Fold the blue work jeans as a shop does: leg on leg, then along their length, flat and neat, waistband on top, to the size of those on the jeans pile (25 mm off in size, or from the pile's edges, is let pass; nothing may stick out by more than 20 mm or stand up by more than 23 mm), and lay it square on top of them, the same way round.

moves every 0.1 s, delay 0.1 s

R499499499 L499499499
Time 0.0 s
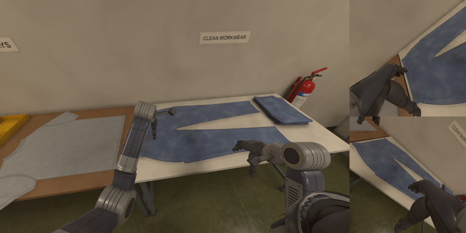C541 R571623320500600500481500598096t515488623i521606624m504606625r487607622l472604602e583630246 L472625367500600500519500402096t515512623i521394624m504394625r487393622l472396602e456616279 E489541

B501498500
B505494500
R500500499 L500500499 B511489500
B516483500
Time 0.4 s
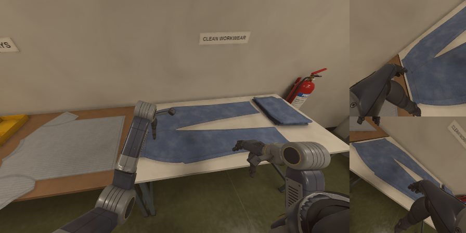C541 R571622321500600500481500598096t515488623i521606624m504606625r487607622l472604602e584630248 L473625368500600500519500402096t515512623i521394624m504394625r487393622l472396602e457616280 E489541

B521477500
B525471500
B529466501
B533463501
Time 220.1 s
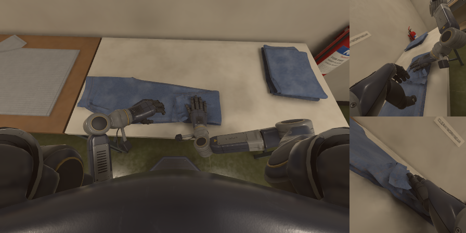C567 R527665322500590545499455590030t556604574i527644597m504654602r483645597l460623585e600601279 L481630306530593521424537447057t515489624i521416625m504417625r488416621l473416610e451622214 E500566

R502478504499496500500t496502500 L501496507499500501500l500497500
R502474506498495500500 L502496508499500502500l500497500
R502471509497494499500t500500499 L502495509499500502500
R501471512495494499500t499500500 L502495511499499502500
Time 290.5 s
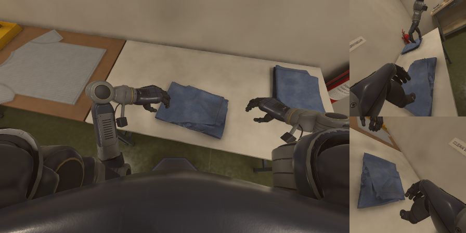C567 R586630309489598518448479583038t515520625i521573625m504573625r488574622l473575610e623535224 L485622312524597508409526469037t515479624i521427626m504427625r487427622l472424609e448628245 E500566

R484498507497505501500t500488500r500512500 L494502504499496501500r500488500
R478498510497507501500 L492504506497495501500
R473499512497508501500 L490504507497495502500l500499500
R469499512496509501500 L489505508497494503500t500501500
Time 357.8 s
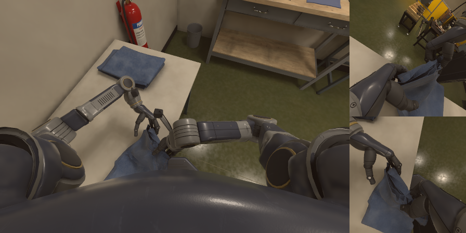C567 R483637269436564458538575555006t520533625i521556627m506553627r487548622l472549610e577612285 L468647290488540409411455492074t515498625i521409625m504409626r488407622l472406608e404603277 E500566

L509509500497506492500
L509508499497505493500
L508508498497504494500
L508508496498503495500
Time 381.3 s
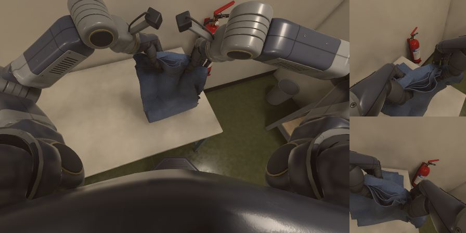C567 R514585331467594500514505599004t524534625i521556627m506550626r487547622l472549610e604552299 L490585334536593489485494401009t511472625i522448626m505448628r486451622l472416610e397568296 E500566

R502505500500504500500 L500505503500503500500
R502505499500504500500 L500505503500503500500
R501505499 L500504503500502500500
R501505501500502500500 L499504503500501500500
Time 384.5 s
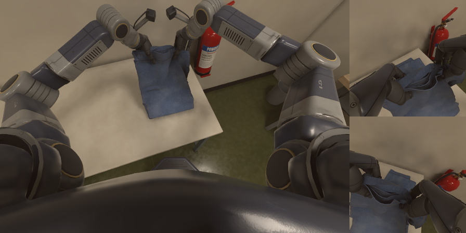C567 R502609373471593476482519596003t524534625i521556627m506549626r487547622l472549610e584564311 L477609369540591490517481403009t510472625i522448626m505448628r486451622l472417610e402576297 E500566

R498505507499498500500 L498505505499497500500
R499504505 L498504504499498500500
R499502503500499500500 L499502502
R499501502 L499501501500499500500
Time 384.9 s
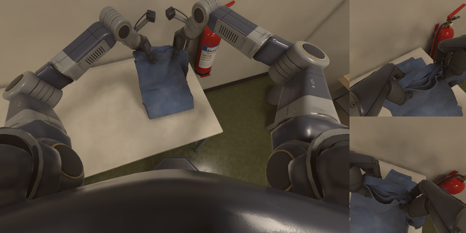C567 R501612377472593475480520596003t524534625i521556627m506549626r487547622l472549610e581565312 L476612371540591489520480404009t510472625i522448626m505448628r486451622l472417610e403577298 E500566

hold
hold
hold
hold
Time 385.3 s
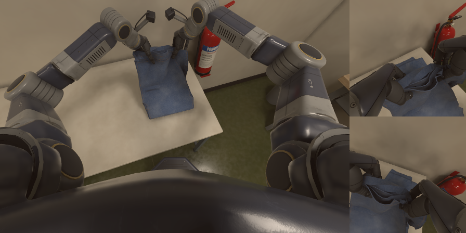C567 R501612378472593474479520596003t524534625i521556627m506549626r487547622l472549610e580565313 L476613372541591490521480404009t510472625i522448626m505448628r486451622l472417610e403577298 E500566

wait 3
L500498498
R502499498
R502499497 L501498497 B501500501
R503498496 L502498496 B503500501
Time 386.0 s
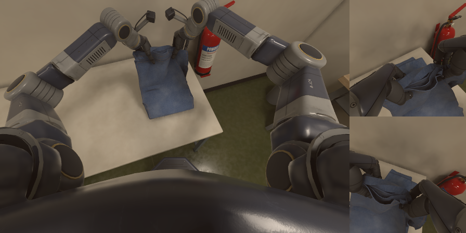C567 R501612377472593474479520596003t524534625i521556627m506549626r487547622l472549610e580565313 L476613372541591490521480404009t510472625i522448626m505448628r486451622l472417610e403577298 E500566

R504499495 L503498495 B504501502
R504499495500501500500 L503499495 B505501503
R504499493 L503499494499501500500 B506501503
R505499492 L504498493 B507501503
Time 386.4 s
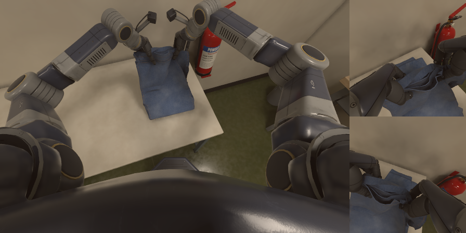C567 R502612376472593475480520596003t524534625i521556627m506549626r487547622l472549610e582566312 L477613371541591490521480404009t510472625i522448626m505448628r486451622l472417610e403577298 E500566

R507499491499501500500 L506498492500501500500 B507501504
R507498490 L506498491 B508501505
R507498489500501500500 L506498490500501500500 B510502505
R507499488 L507498489 B511502505
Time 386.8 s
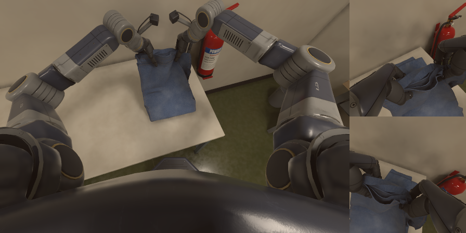C567 R505612372472592475481520596003t524534625i521556627m506549626r487547622l472549610e586566311 L479612367541591488519479404009t510472625i522448626m505448628r486451622l472417610e403578298 E500566

R508499488500501500500 L507499489500501500500 B511502506
R509499487500502500500 L508499488e500498501 B512502506
R509499486 L508498487500501500500 B513502506
R509498486500501500500e510499494 L508498487 B513502507
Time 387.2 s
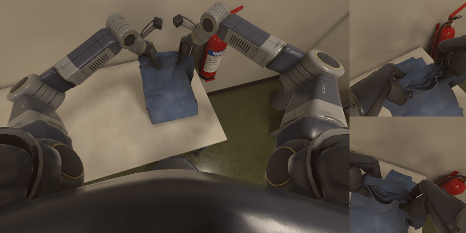C567 R508612368471593476483520596003t524534625i521556627m506549626r487547622l472549610e591567307 L483613363540591488517479404009t510472625i522448626m505448628r486451622l472417610e404578298 E500566

R510499485500501500500e511499493 L509499486500501500500 B513502508
R510499484500502500500e512499492 L509498485500502500500 B514502508
R510499483 L509498485500502500500 B515502508
R511498483499501500500 L510498485500502501500 B516503508
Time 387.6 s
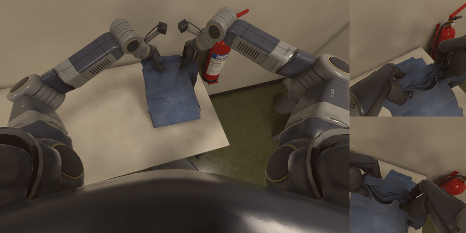C567 R512612362471593476485520597003t524534625i521556627m506549626r487547622l472549610e597567304 L486613358540591487515480403009t510472625i522448626m505448628r486451622l472417610e404579298 E500566

R511499483499502500500 L510499484 B516503508
R510499483 L509499484500501500500 B516503508
R510499482500502499500 L509499483500502500500 B516502508
R510499481 L510498483500502500500 B516502509
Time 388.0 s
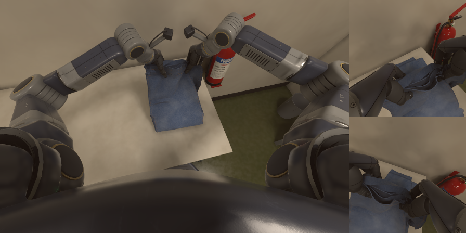C567 R516612354470592477487520597003t524534625i521556627m506549626r487547622l472549610e602568298 L491613351539591486513480403009t510472625i522448626m505448628r486451622l472417610e405580298 E500566

R511499482500502500500e512499489 L510498483499502500500e503499503 B516503509
R511499482e512499488 L510498483e502498503 B517503509
R510498482500501500500e511500488 L509498483500501500500e503499502 B517503509
R509499482499502500500e510501488 L508499484500502500500e503501502 B517503509
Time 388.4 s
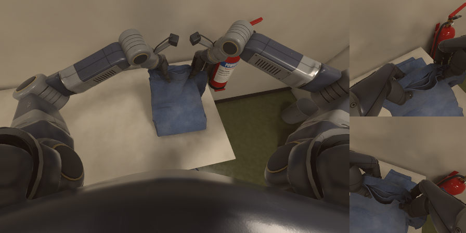C567 R521612347470593478490520597003t524534625i521556627m506549626r487547622l472549610e608568293 L495612344539591485510479403009t510472625i522448626m505448628r486451622l472417610e406580299 E500566

R509499481499502500500e510501488 L509499484500502500500e504501503 B516503508
R509499481e510501487 L509499483500501500500 B516502508
R510498482500501500500 L508498483500502500500 B516502508
R509499482500502500500 L508498483 B515502508
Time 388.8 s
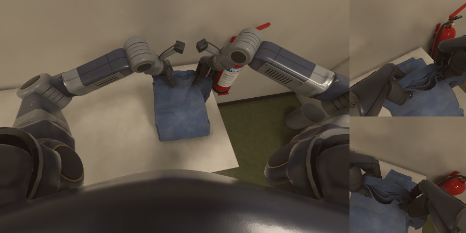C567 R525612339469593478492520598003t524534625i521556627m506549626r487547622l472549610e613569287 L500612337539591484508480402009t510472625i522448626m505448628r486451622l472417610e408580300 E500566

R508499483500502500500 L508499485500501500500 B515503508
R508499483 L507499485500501500500 B515503508
R507499484500501500500 L506499485500502500500 B514502508
R506499485500502500500 L506499485 B513502507
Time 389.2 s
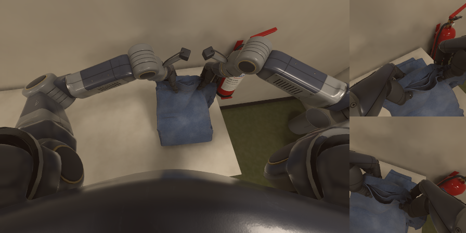C567 R530612331468593479495520598003t524534625i521556627m506549626r487547622l472549610e617570280 L504612330538591483505480402009t510472625i522448626m505448628r486451622l472417610e410582302 E500566

R507499485 L506498486500501500500 B513502506
R507499485499501499500e506497490 L506498487500501500500e504497504 B512502506
R506499487499501499500e506495491 L505499488 B511502506
R505498488500501500500 L504498489500501500500 B510502506
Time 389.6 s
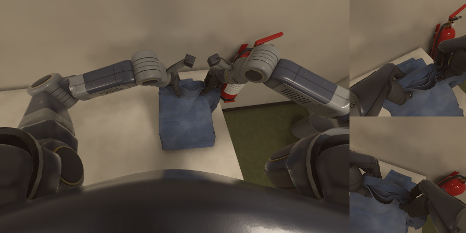C567 R533612325468593480497521598003t524534625i521556627m506549626r487547622l472549610e620570274 L507613325538591482503480402009t510472625i522448626m505448628r486451622l472417610e412581303 E500566

R504498488500501500500 L504498489 B510501505
R504499489500501500500 L503498490499501500500 B509501505
R504499491500501500500 L503499491 B508501504
R503499492 L503499492500501500500 B507501503
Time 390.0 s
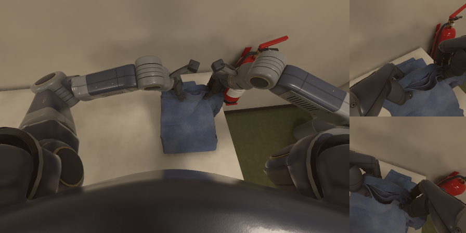C567 R535612321468593480498520598003t524534625i521556627m506549626r487547622l472549610e622570270 L509612321538591481502479402009t510472625i522448626m505448628r486451622l472417610e414582304 E500566

R502499492 L502498493 B506501503
R502499493500501500500 L501498494 B505501503
R501499495 L500499495 B504501502
R501499496 L500499496 B503501501
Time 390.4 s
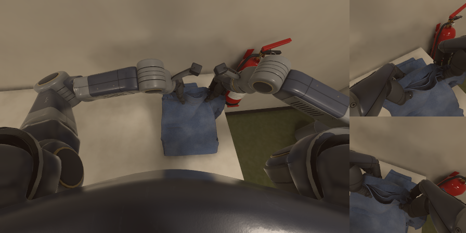C567 R536612318467593481499520598003t524534625i521556627m506549626r487547622l472549610e623571267 L510612318538591481500479402009t510472625i522448626m505448628r486451622l472417610e415582304 E500566

L500498497 B501500501
R500499498
hold
hold
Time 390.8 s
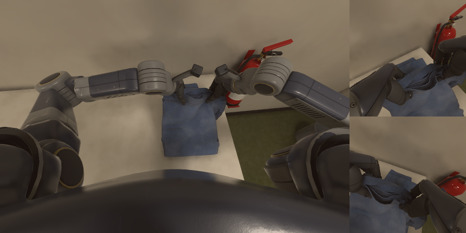C567 R536612318467593481500520598003t524534625i521556627m506549626r487547622l472549610e623571266 L510612317538591481501479402009t510472625i522448626m505448628r486451622l472417610e416582304 E500566

hold
hold
R499499500 L499500500
R500500502 L499501502
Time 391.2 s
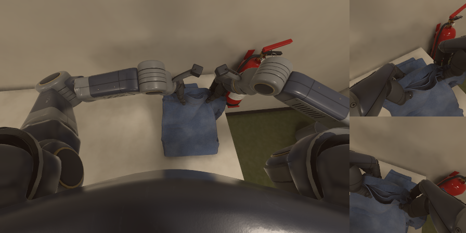C567 R536612318467593481500520598003t524534625i521556627m506549626r487547622l472549610e623571266 L510612318538591481500479402009t510472625i522448626m505448628r486451622l472417610e416582305 E500566

R500502504499500500500 L499502504499500500500
R500503506 L499503506
R500505509498499500500 L499505508498499500500
R500507512 L499507511497499500500
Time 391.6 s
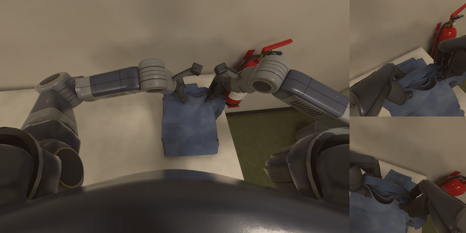C567 R536613320467592480499521598003t524534625i521556627m506549626r487547622l472549610e622571267 L511614320538590480500478402009t510472625i522448626m505448628r486451622l472417610e415583304 E500566

R500508513498500500500 L500508512
R500509513497500500500 L499509513498499500500
R500509513497499500500 L499509513497499500500
R500509514497499499500 L499509513497499500500
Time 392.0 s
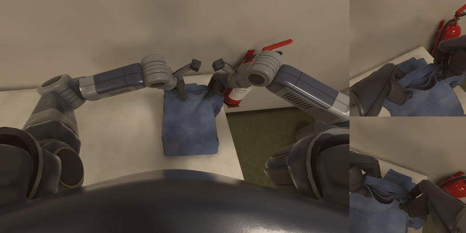C567 R537618325468591476498525597003t524534625i521556627m506549626r487547622l472549610e621573271 L511618325538590477501475403009t510472625i522448626m505448628r486451622l472417610e415584303 E500566

R501509514498500499500 L500510513498499500500e500501500
R501510513498500500500 L500510513498499500500e501500501
R500510513498500500500 L499510512497499500500e502502500
R500510513497499500500 L499510512497499500500e502502500
